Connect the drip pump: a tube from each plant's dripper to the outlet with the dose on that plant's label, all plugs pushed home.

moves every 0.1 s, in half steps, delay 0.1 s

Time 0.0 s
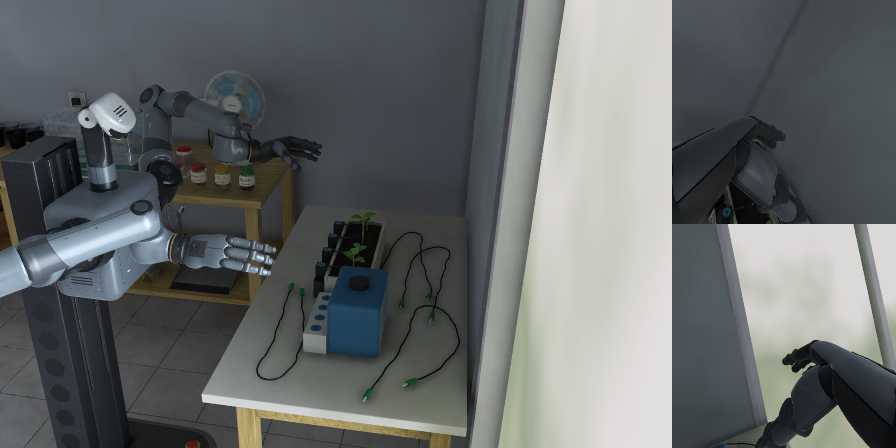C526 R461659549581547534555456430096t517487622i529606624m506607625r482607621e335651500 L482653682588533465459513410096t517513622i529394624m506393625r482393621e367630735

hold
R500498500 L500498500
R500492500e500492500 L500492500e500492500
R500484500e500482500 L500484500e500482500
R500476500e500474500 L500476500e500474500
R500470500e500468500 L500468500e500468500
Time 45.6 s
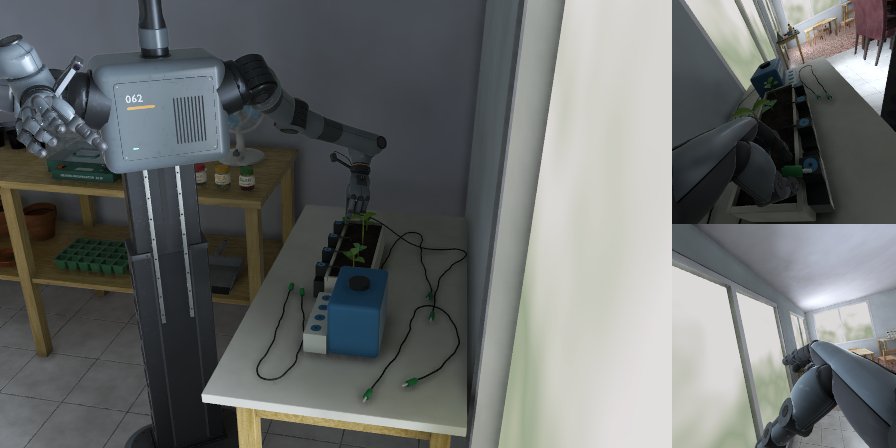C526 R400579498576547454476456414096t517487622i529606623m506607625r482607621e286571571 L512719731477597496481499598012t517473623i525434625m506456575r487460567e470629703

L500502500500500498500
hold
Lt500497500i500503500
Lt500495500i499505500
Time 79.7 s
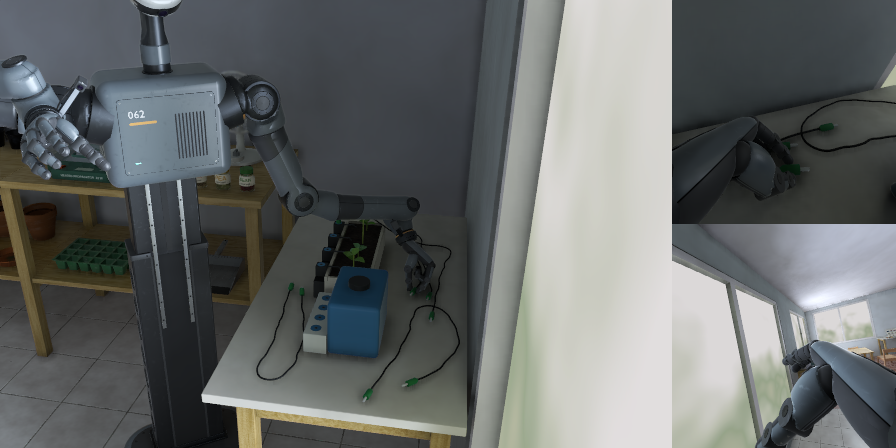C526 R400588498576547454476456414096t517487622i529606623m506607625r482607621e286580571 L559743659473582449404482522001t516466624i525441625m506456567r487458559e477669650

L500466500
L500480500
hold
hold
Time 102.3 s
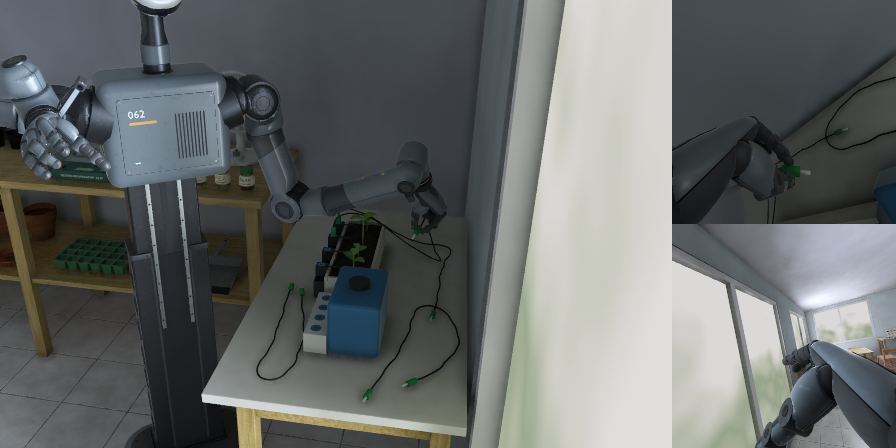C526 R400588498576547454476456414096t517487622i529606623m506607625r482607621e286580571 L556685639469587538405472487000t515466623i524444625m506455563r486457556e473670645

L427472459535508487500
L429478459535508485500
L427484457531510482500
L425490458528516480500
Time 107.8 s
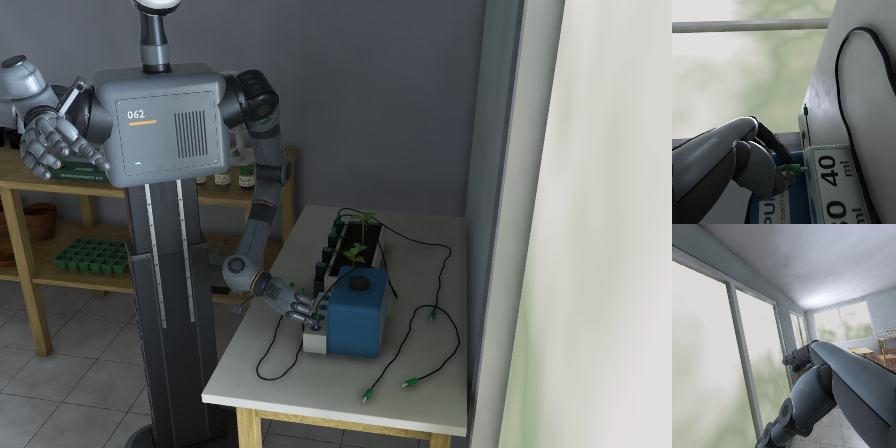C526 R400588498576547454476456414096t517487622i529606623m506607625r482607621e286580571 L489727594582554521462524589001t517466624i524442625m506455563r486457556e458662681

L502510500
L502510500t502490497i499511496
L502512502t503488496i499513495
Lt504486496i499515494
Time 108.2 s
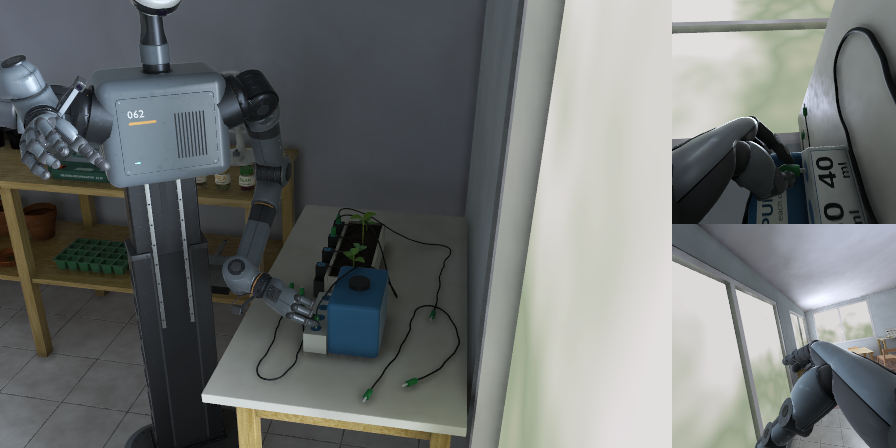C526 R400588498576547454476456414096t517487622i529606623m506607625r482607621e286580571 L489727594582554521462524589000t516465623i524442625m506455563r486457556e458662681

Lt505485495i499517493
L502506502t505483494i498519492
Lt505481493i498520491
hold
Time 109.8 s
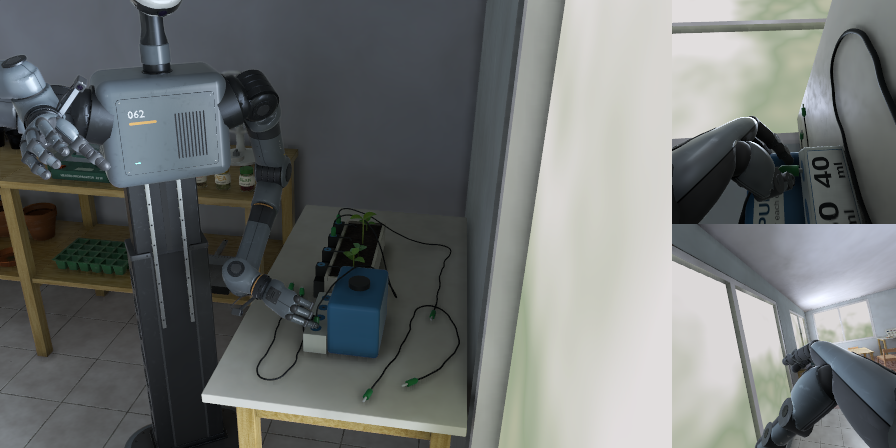C526 R400588498576547454476456414096t517487622i529606623m506607625r482607621e286580571 L488729594582554520462524589003t515467623i525440626m506455563r486457556e458662681

Lt501504500i501496500
L502498500498500500500t500503500
L504490502496500502500t500502500m500501505r500502504
L508482505494500504500t501497500i499505499m500501512r500503510
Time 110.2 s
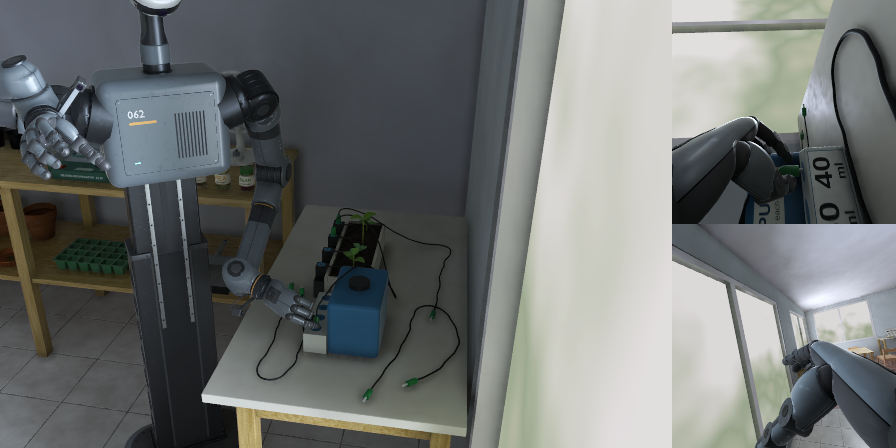C526 R400588498576547454476456414096t517487622i529606623m506607625r482607621e286580571 L488728594582554520462525589008t516470623i525437625m506455563r486457556e458662681

L510478505492500505500t501496501i499507500m500501511
L508478505492500505500
L506486502t501496500i500505500
L502496502498500500500t500494500i499507500
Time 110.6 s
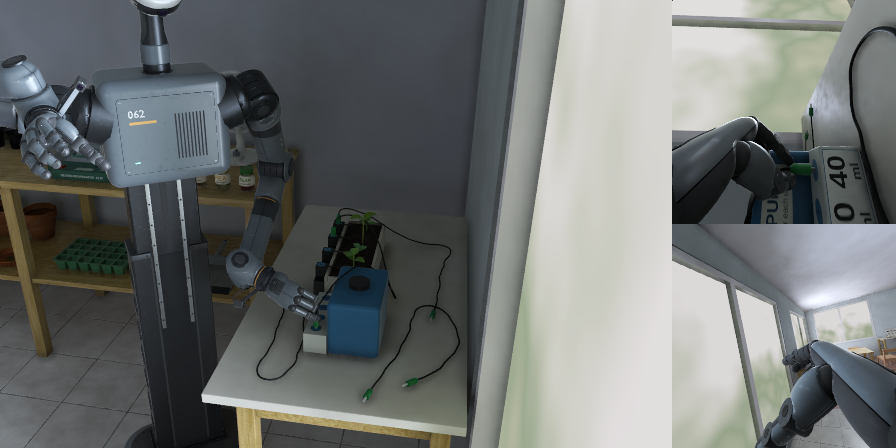C526 R400588498576547454476456414096t517487622i529606623m506607625r482607621e286580571 L490724595580558517461528588001t516467624i524443625m506456575r487460566e460660684

Lt500494500i499507500
L500504500t500495500
L500510500t501493498i499509497
L500516502t503480493i498522491m500500497r500499498
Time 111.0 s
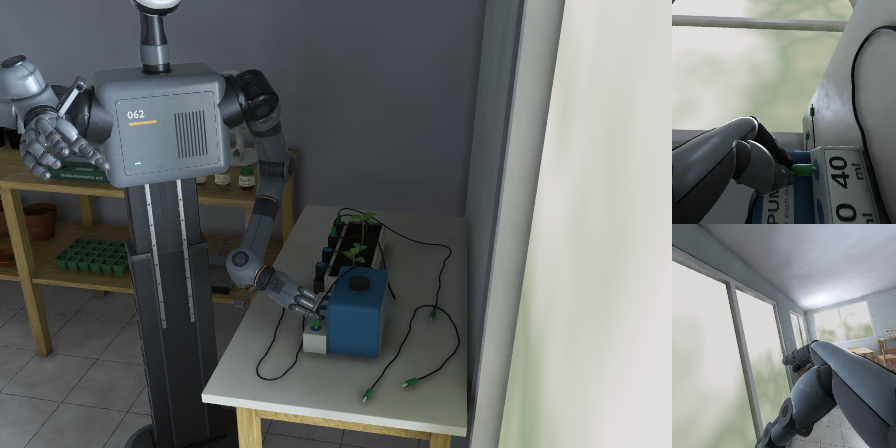C526 R400588498576547454476456414096t517487622i529606623m506607625r482607621e286580571 L490724595580558516461529587000t516464624i524446626m506456575r487460566e460659684

L500522504t505469486i497532483r500500497
L500526506t506466484i497534480m500500497
L499530510m500500497r500500497
L501530510m500500497r500500497
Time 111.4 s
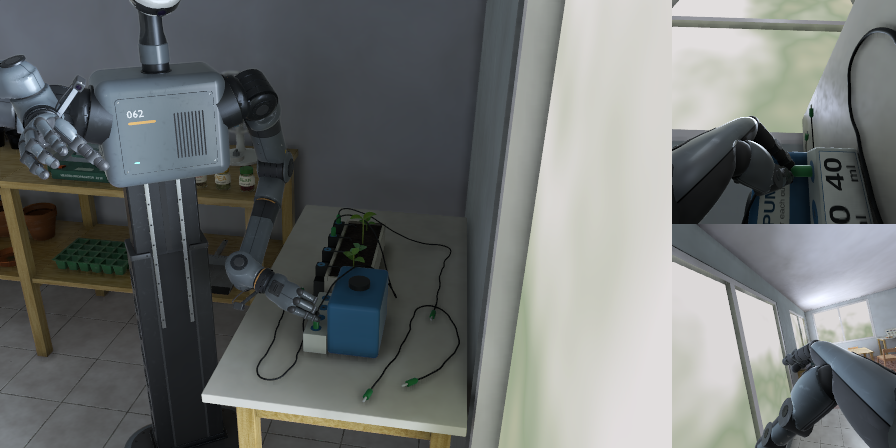C526 R399588498576547454476456414096t517487622i529606623m506607625r482607621e286580571 L489726595580557516461530587000t514461624i524448626m506456572r487460564e460660683

L503528510m500500497
Lm500500497r500500497
Lt508470486m500500497
Lm500500497r500499497
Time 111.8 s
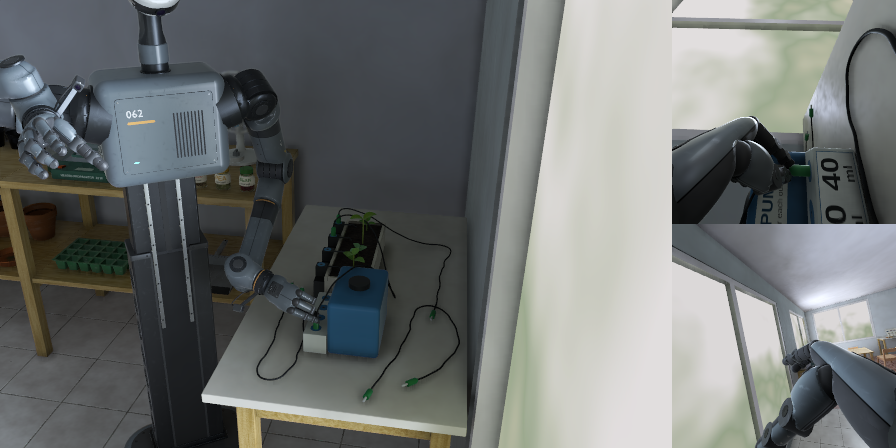C526 R399588498576547454476456414096t517487622i529606623m506607625r482607621e286580571 L489726595581557515462531587000t513459623i524446626m506456568r487460560e460660683

Lt508472487i497534481m500500497
L504514504t507475488i497532483m500500497r500499498
L500500498t507477490i498530485m500499498r500499499
L500496496504500504500t507478491i498528486r500499499
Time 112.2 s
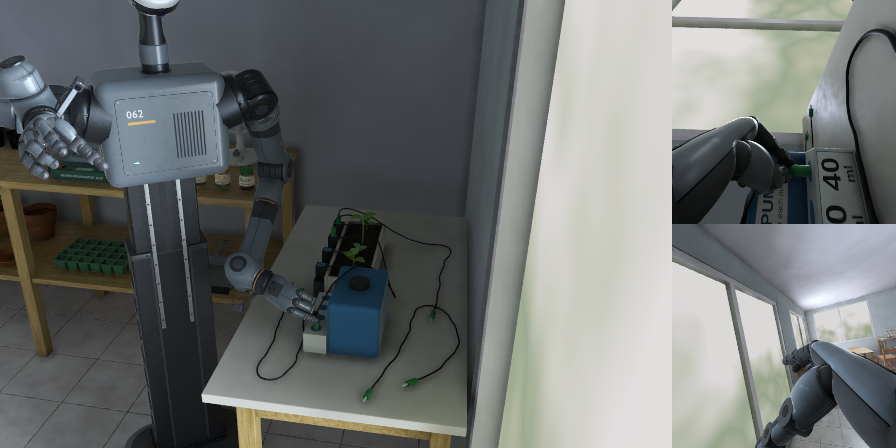C526 R399588498576547454476456414096t517487622i529606623m506607625r482607621e286580571 L489726595580557516461531587000t513459623i524446626m506456564r487459557e460660683

Lt506479491m500499499r500499499
Li498526487r500499499
Lt506480492
Li498525488
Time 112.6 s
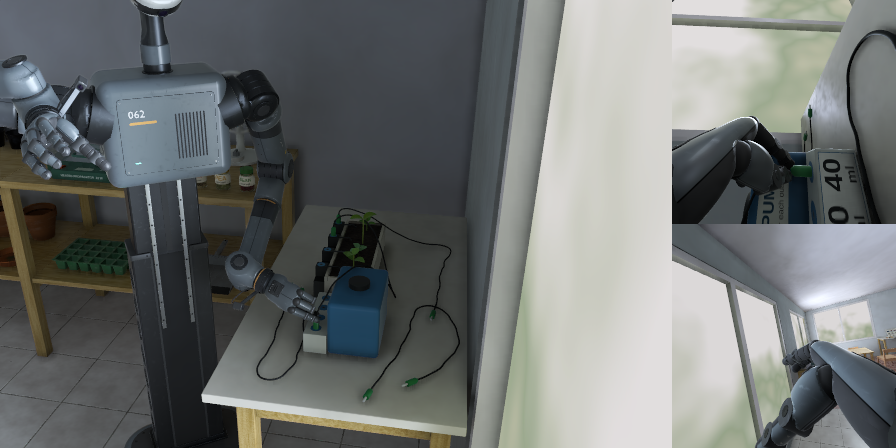C526 R400588498576547454476456414096t517487622i529606623m506607625r482607621e286580571 L489726594580558516461529587000t513459623i524447626m506455563r486457556e459660683

hold
hold
Lt506482493i498523489m500500501r500500501
L500502500500500500500t505493497i499511495m500501504r500501504
Lt504508500i501494499m500502507r500503507
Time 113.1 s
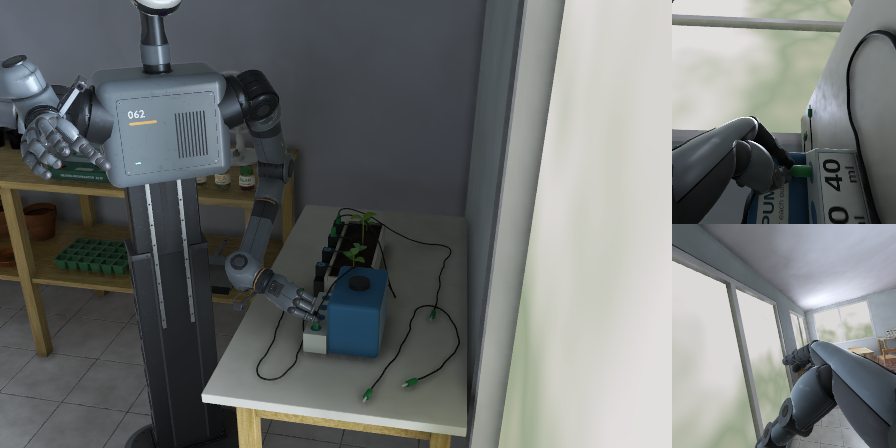C526 R400588498576547454476456414096t517487622i529606623m506607625r482607621e286580571 L489726594580558516461529587000t513459623i524447626m506455563r486457556e459660683

L498502500500500502500t503515501i501487500m500500507r500501506
L494500498497500508500t503515500i501482500m500500506r500500506
L490496497497500512500t502513500i501488500m500500505r500500505
L482492497497500516500t501504500i500496499
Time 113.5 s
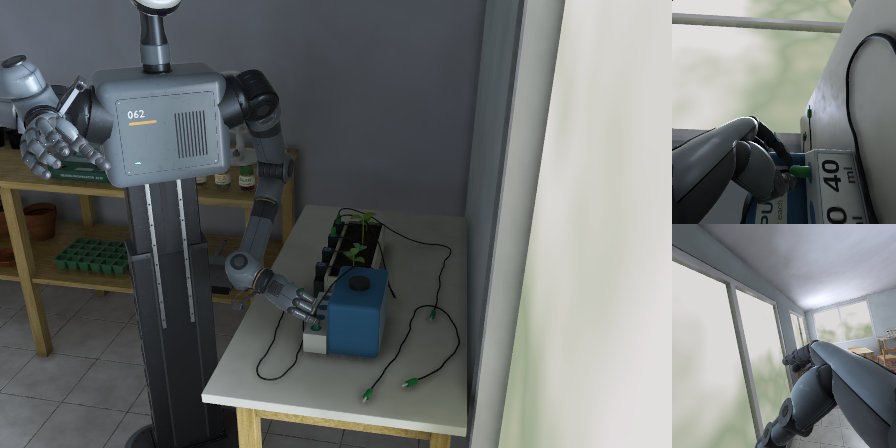C526 R400588498576547454476456414096t517487622i529606623m506607625r482607621e286580571 L489726594578560516460529587009t516471623i525436625m506456571r487459563e459660684

L476486494495500518500i500502499m500500502
L471476492495500518500t500498500i500502500
L471468492495502518500
L482478495
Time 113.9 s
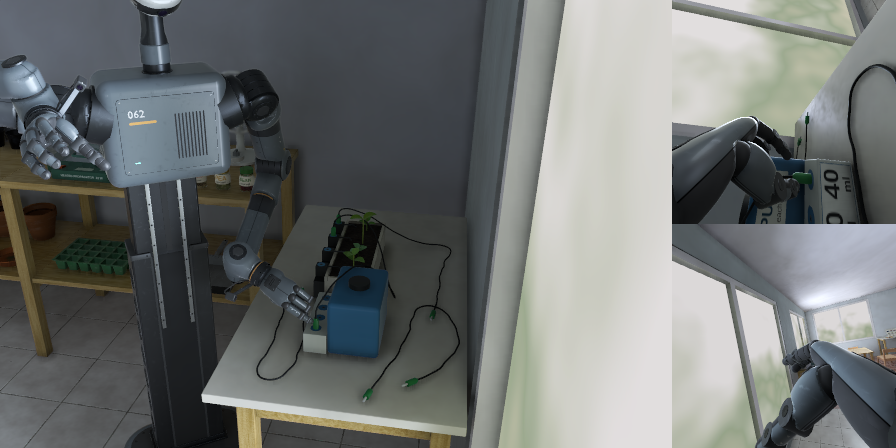C526 R400588498576547454476456414096t517487622i529606623m506607625r482607621e286580571 L485724593572568514457527586015t517476623i525432625m506456574r487460567e457658686

hold
L500500500
hold
L500498498500498502500
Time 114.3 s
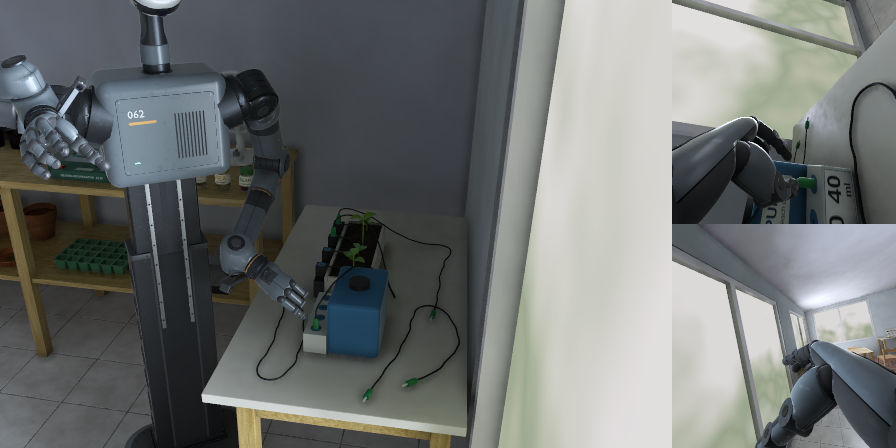C526 R400588498576547454476456414096t517487622i529606623m506607625r482607621e286580571 L481720592567573512456526586014t517475623i525433625m506456575r487460567e457657688

L503490488498492506500
L508478475495484510500
L517462457493478516500
L528450448493472520500e471532452
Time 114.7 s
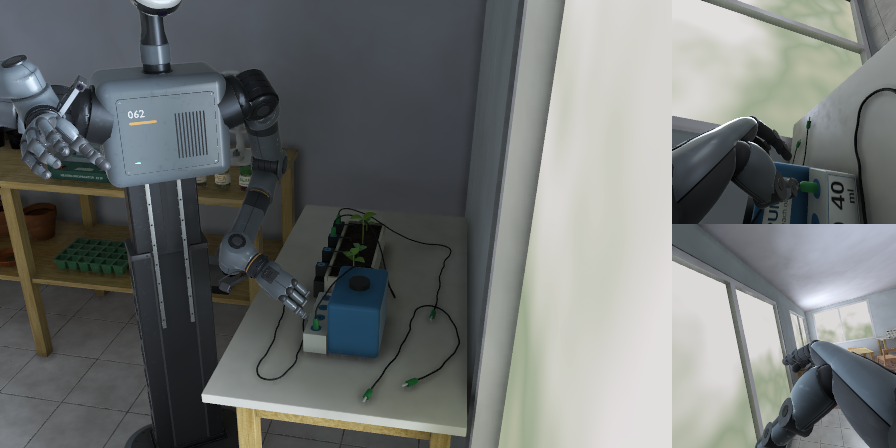C526 R400588498576547454476456414096t517487622i529606623m506607625r482607621e286580571 L482718589563576515450526583014t517475623i525433625m506456575r487460567e454659686

L542440445492470521500
L558432450490472521500e499534438
L576434470488474521500e526524452
L589442491484478521500t500499500i500503500e526512470
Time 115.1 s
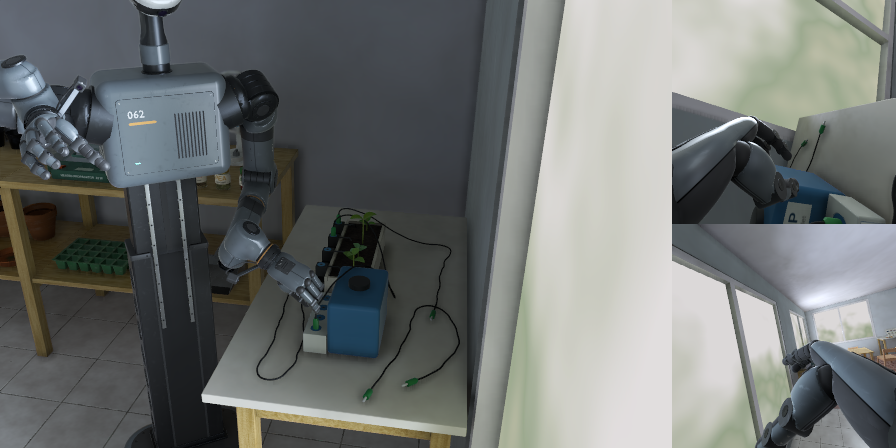C526 R400588498576547454476456414096t517487622i529606623m506607625r482607621e286580571 L490706578547586522430521568014t517475623i525433625m506456575r487460567e450666674

L597454513479488516500i500502500e521496508
L596466531475498510500t500493499i499508498m500500499r500500498e523480544
L595476547474506504500t500497500i500501500m500500501r500500499
L592484555474508502500t500496500i500505499m500500499
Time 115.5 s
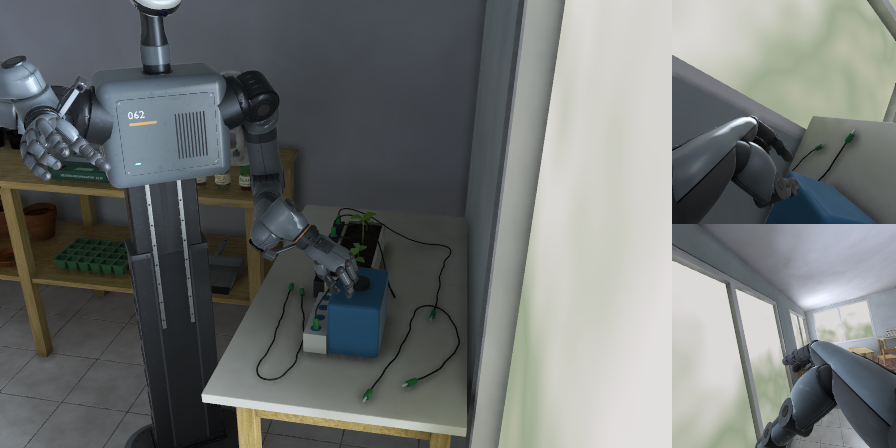C526 R400588497576547455476456414096t517487622i529606623m506607625r482607621e286580571 L507697578534593515421519558012t517474623i525435625m506456575r487460567e455666675

L592492561475498506500t499501501i500497501m500500501r500500501
L590500563479482512500t500497499i500503499m500500499e503476534
L587508565487472517500t500501501i500497501m500500501e509488515
L585512566493470520500t500501500e516496503
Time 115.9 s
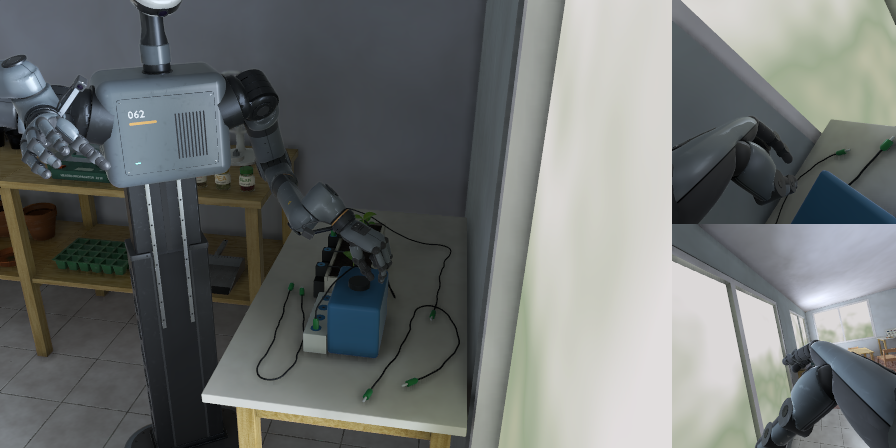C526 R400588498576547454476455414096t517487622i529606623m506607625r482607621e286580571 L529695592528596497418525551007t517471623i525438624m506456575r487460567e458658687

L583516566495468520500e518500497
L579522570495468520500
L577528572497468520500
L575532572495470520500
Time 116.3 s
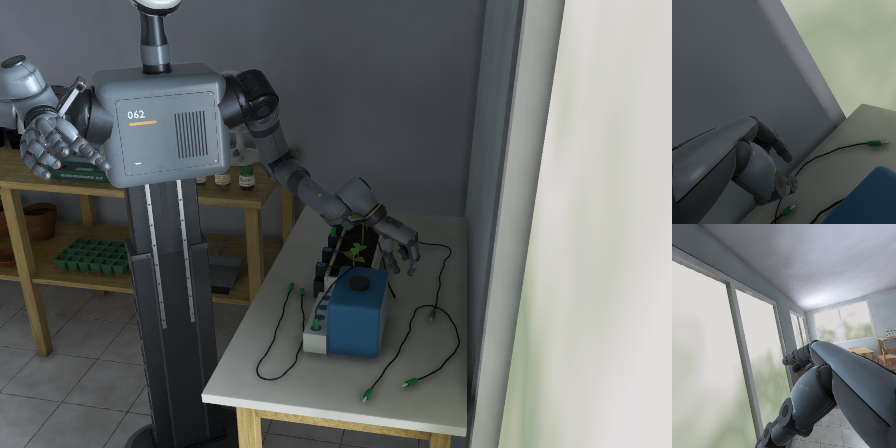C526 R400588498576547454476456414096t517487622i529606623m506607625r482607621e286580571 L546698606514599496406514530009t517471623i525436625m506456575r487460567e462658687

L571538573489472519500
L567544573485474519500
L563552573481474519500e520496499
L559560571479476516500
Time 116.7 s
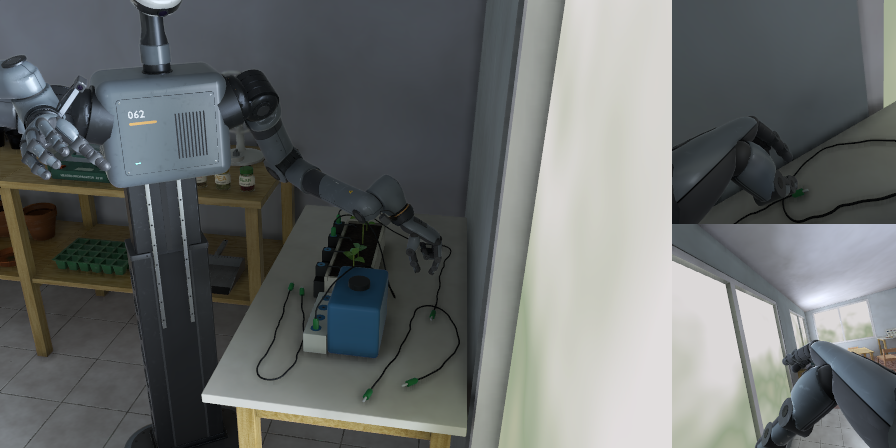C526 R400588498576547454476456414096t517487622i529606623m506607625r482607621e286580571 L559705620502600491401503511009t517472623i525436625m506456575r487460567e466658685

L549572568473484512500
L538580561467492508500
L522584550464496505500
L507582535464496503500
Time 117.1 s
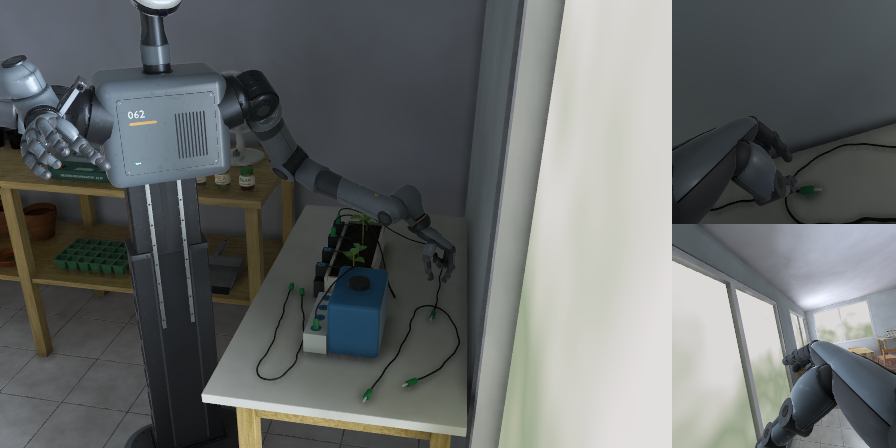C526 R400588498576547454476456414096t517487622i529606623m506607625r482607621e286580571 L571721636492595469401491497009t517472623i525436625m506456575r487460567e470657685

L497572520468496504500
L491558509474498502500
L494538504480498503500
L494520502488498501500
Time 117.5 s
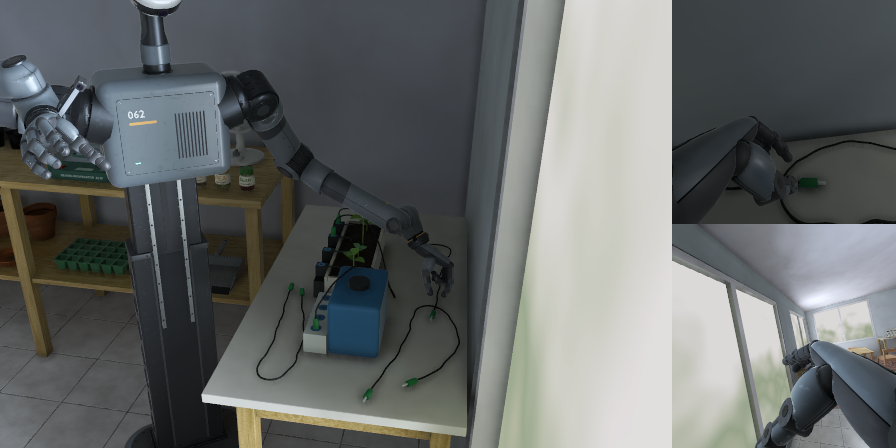C526 R400588498576547454476456414096t517487622i529606623m506607625r482607621e286580571 L572735640491586449401487497009t517472623i525436625m506456575r487460567e473656685

L496508500494498502500
hold
L500500498500500500500
L500498498
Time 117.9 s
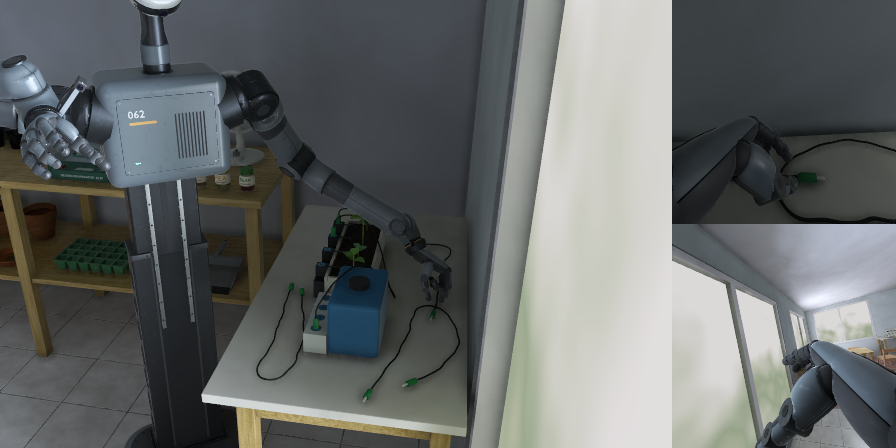C526 R400588498576547454476456414096t517487622i529606623m506607625r482607621e286580571 L571739640491581442401486497009t517472623i525436625m506456575r487460567e474656685

hold
hold
L497500488500502502500
L494502473502504502500
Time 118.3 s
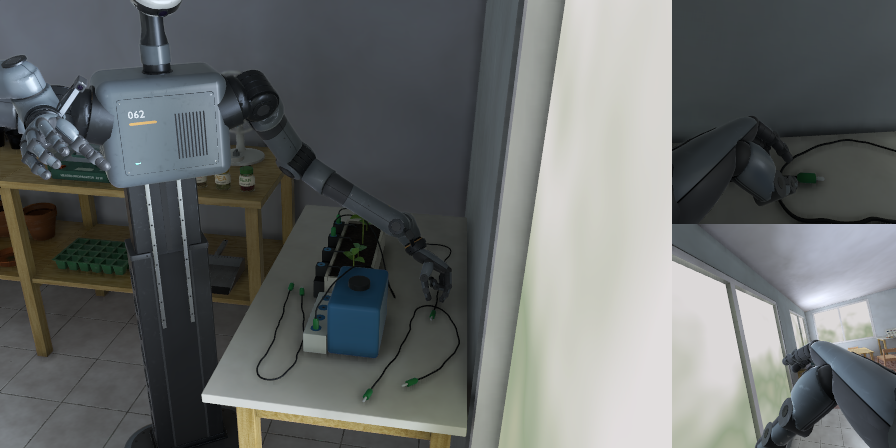C526 R400588498576547454476456414096t517487622i529606623m506607625r482607621e286580571 L571739640491581442401486497009t517472623i525436625m506456575r487460567e474656685

L494510467502504502500
L494520471502504504500
L497522482
L501518490502502504500
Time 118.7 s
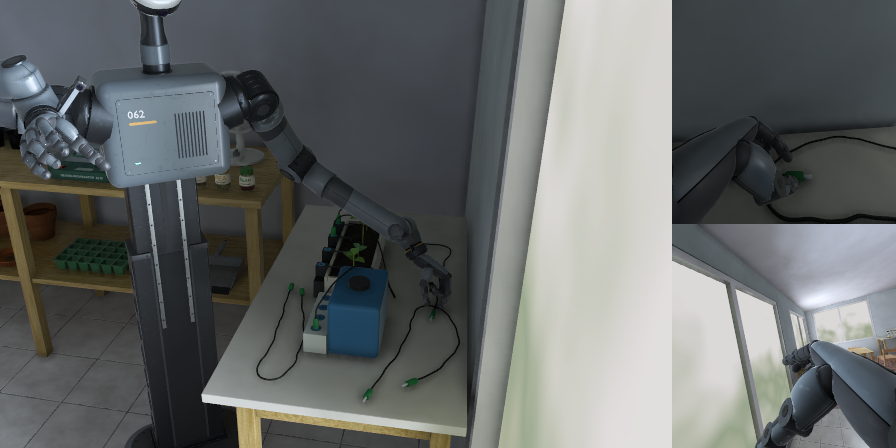C526 R400588498576547454476456414096t517487622i529606623m506607625r482607621e286580571 L570740635488581443401485499009t517472623i525436625m506456575r487460567e475657682

L500516500
L500512500
L498510500
L500508500
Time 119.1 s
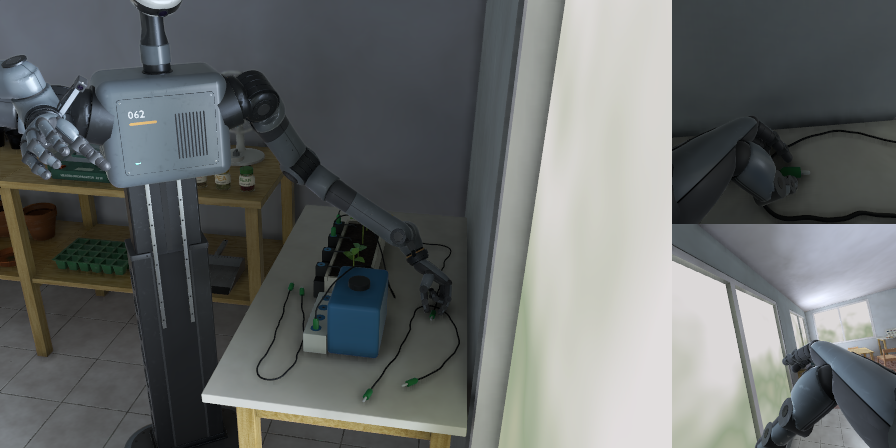C526 R400588498576547454476456414096t517487622i529606623m506607625r482607621e286580571 L570745633485581444402482500009t517472623i525436625m506456575r487460567e477658680

hold
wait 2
L500502500
L500504500
hold
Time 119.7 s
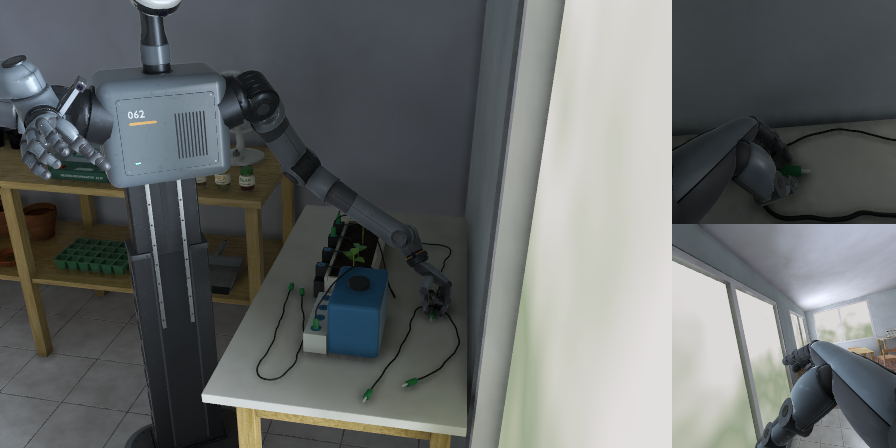C526 R400588498576547454476456414096t517487622i529606623m506607625r482607621e286580571 L570746633485581444402482500009t517472623i525436625m506456575r487460567e477658679

hold
Li500499500
hold
Lt500498500i500502500
L498502500t500496500i500504500
L498500500
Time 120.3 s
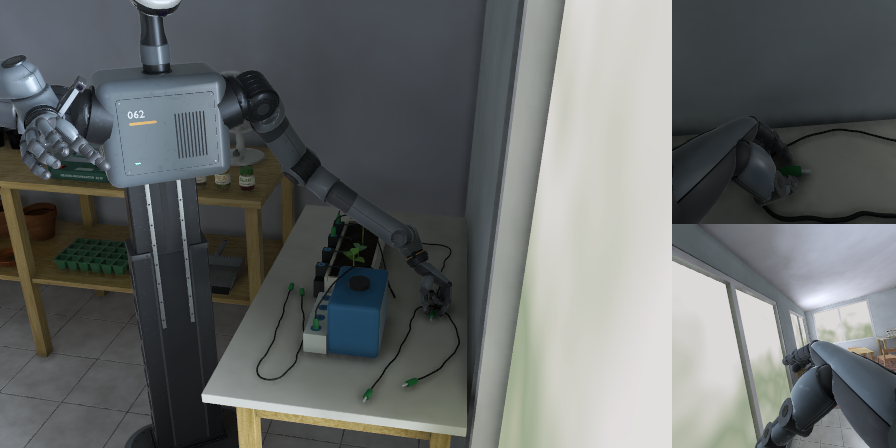C526 R400588498576547454476456414096t517487622i529606623m506607625r482607621e286580571 L570746633486581444402483500009t517471623i525437625m506456575r487460567e478658679

Lt500496500i500505500
L500500500500502502500t500496500i500505500
Lt500501500i500503500
Lt501497499i500504498m500500499r500500499
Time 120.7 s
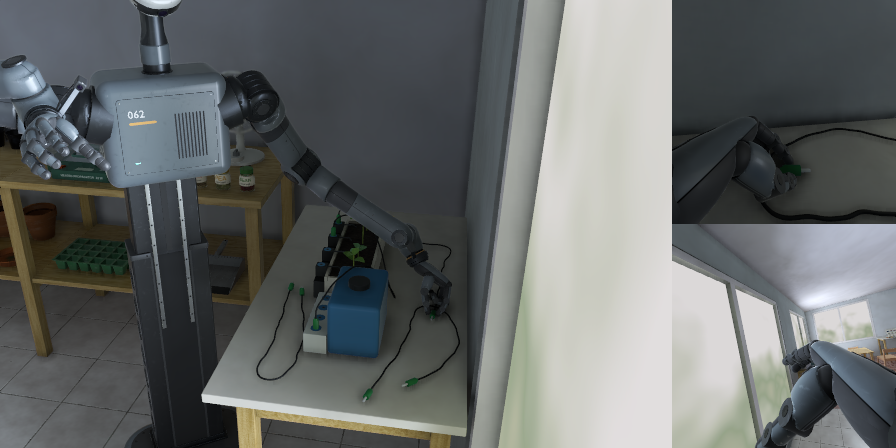C526 R400588498576547454476456414096t517487622i529606623m506607625r482607621e286580571 L569746633484581444402482501003t517468624i525441625m506456575r487460567e478658679

Lt501492498i499507497m500500497r500500497
hold
Lt501495499i500503499m500500497r500500497
L500494500m500500497r500500497
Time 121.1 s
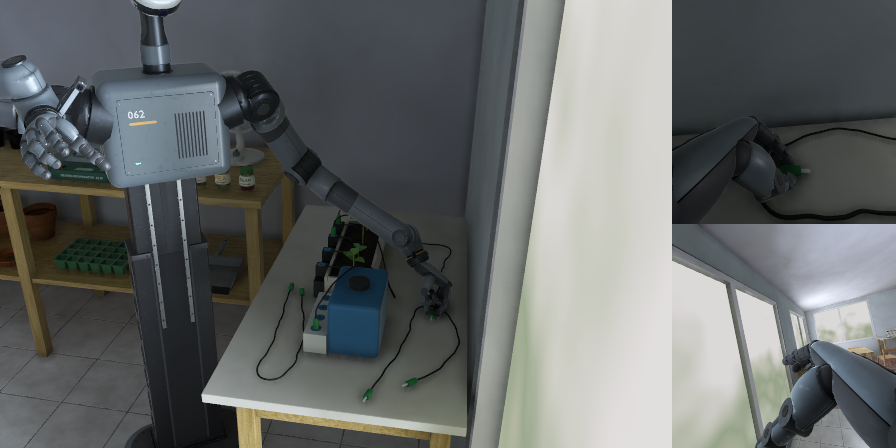C526 R400588498576547454476456414096t517487622i529606623m506607625r482607621e286580571 L569746633484581444402481501001t516467623i524442624m506456573r487459564e478658679

L500484500m500500497r500500497
L500472500m500500497r500500497
L500464502
L500460500m500500497r500499498
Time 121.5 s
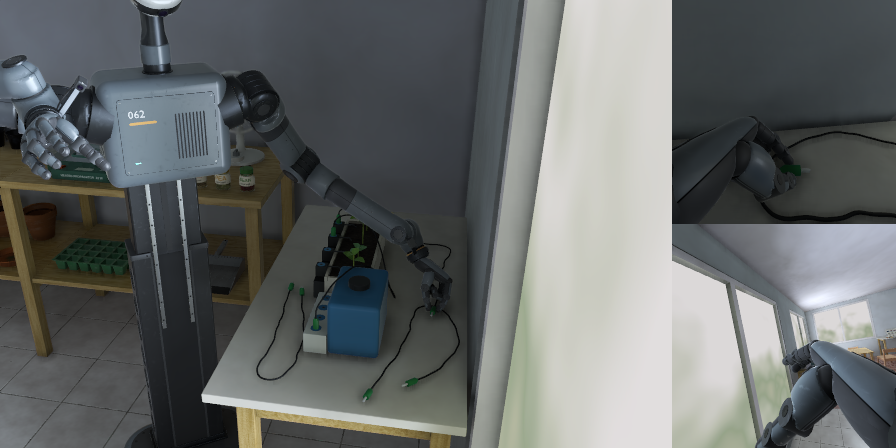C526 R400588498576547454476456414096t517487622i529606623m506607625r482607621e286580571 L570742633484581444402482501002t517467623i525442625m506456569r487459561e477657681

L498466500
L500480500
hold
hold
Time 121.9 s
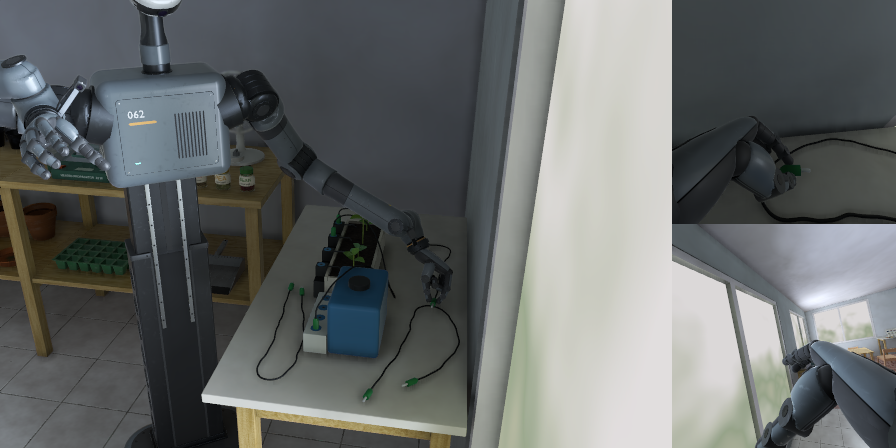C526 R400588498576547454476456414096t517487622i529606623m506607625r482607621e286580571 L569736633484581444402482501002t517467623i525442625m506456567r487459559e475656684

hold
L498488502504492496500t501494498i500505498
L494474504510486495500t501493498i499507498m500500499r500499499
L486456505519486493500t501492497i499508497m500499498r500499498
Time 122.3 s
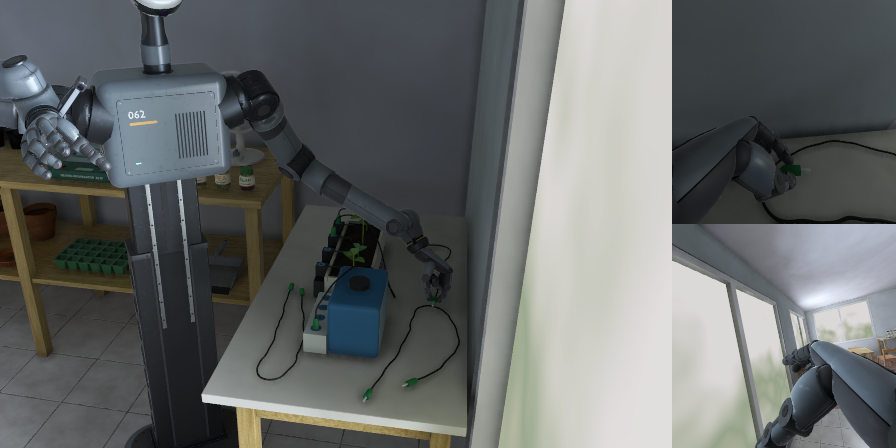C526 R400588498576547454476456414096t517487622i529606623m506607625r482607621e286580571 L569734634487583445402483497001t516467623i525442625m506456566r487458559e473656685

L479442507527490490500t502490497i499510496
L473432506533494488500t502488496i499512495m500500498
L466430503537496489500t503486496i499513495m500500499
L458432501539498491500t503484495i499514494
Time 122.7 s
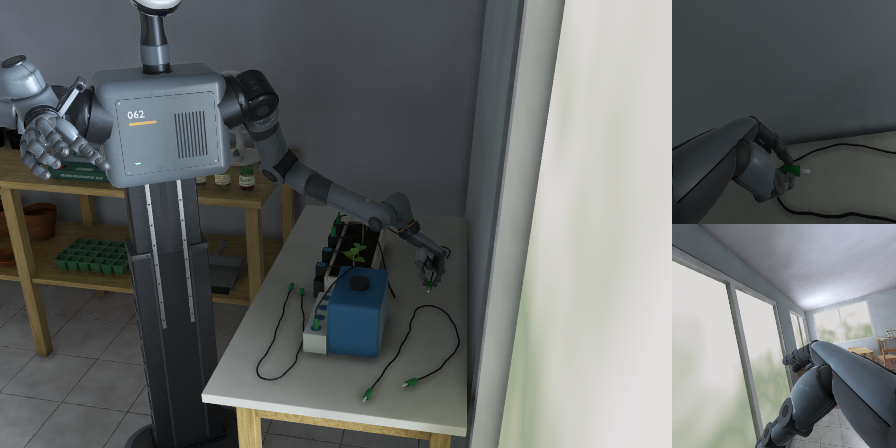C526 R400588498576547454476456414096t517487622i529606623m506607625r482607621e286580571 L566724635496592460401490488001t516466623i524443624m506455564r486458557e462659685

L452436496539500491500t504482494i499516493r500500499
L446438494539502493500t504483494
L442444492539504493500t505482494i499517493
L441448490539504493500e483492511
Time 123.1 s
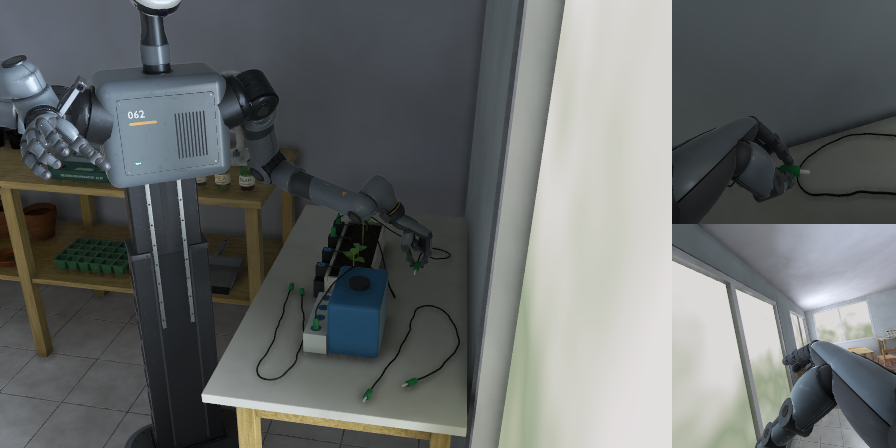C526 R400588498576547454476456414096t517487622i529606623m506607625r482607621e286580571 L555708636504599490401502486000t515465623i524443624m506455564r486458556e454659686

L437450487539502493500e489494509
L435454487539502493500
L433460487539504493500
L431464485540504495500
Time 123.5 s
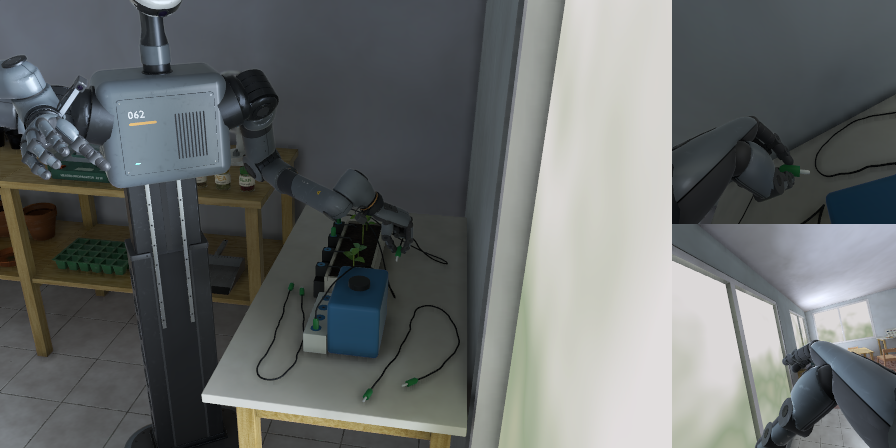C526 R400588498576547454476456414096t517487622i529606623m506607625r482607621e286580571 L544698634510598515401511489000t515465623i524443624m506455564r486458556e450658687

L429466483539504493500
L427470483535510489500e501492510
L425474484533516486500e501484520
L423478482533518484500e501484518
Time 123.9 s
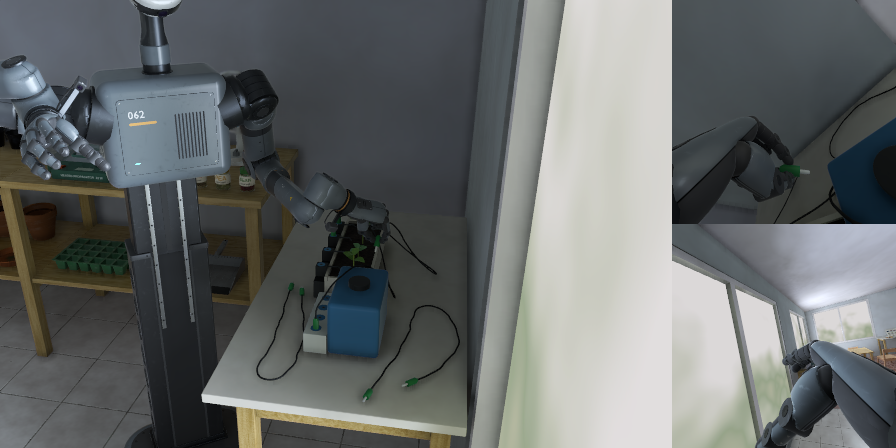C526 R400588498576547454476456414096t517487622i529606623m506607625r482607621e286580571 L527689631520588542403523499000t515465623i524443624m506455564r486458556e449658688

L421482482531518484500e501488512
L419490480529518484500e491490509
L419496480525520484500e471492508
L419504480519526481500e473482518
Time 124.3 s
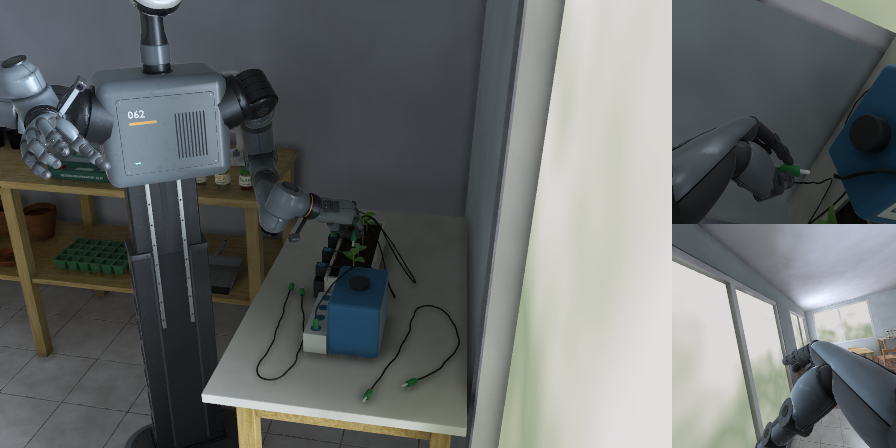C526 R400588498576547454476456414096t517487622i529606623m506607625r482607621e286580571 L511684628538574555408534518000t515465623i524443624m506455564r486458556e448655691

L419514480511532481500t506483494e490472529
L423530480505534482500e508470531
L431546481505536484500e516480521
L447562482507536484500e523490512
